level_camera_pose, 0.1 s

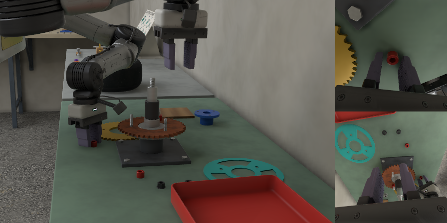R 27 147 908, 0 100 0, -95 0 -30, 30. L -198 402 1149, 6 100 -4, -56 0 -83, 30. Base. Camera 418, 1 27 96, 100 -3 0
R507537477500600500405500470030 L451600537506600496444500417030 B500500500

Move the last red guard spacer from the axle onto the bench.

L451593537506600496442500418030
